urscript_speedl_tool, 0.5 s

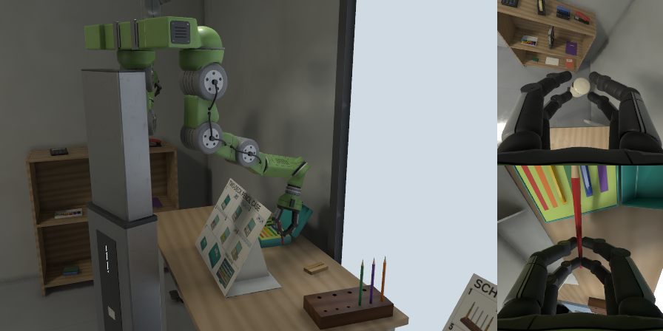R 130 652 1573, -25 94 -25, 96 27 4, 2, tips 18 -9 146, 18 9 146, -18 7 146, -18 -4 146. L -481 168 2155, -11 67 73, 90 -24 36, 25, tips 18 21 147, 18 -20 147, -18 -20 147, -18 20 147. Base. Camera 1489, 0 24 97, 100 0 0

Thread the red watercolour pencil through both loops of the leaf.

speedl(in_tool([0.049, -0.099, -0.026, -0.34, -0.49, -0.30]), a=5) # right
rq_move(255) # right
set_thumb([0.000, 0.000, 0.000]) # right
set_index([0.000, 0.000, 0.000]) # right
set_middle([0.000, 0.000, 0.000]) # right
set_ring([0.000, 0.000, 0.000]) # right
speedl(in_tool([0.000, -0.001, 0.000, 0.00, 0.00, 0.00]), a=5) # left
rq_move(204) # left
set_thumb([0.000, 0.000, 0.000]) # left
set_index([0.000, 0.000, 0.000]) # left
set_middle([0.000, 0.000, 0.000]) # left
set_ring([0.000, 0.000, 0.000]) # left
set_base([0.000, 0.000, 0.000])
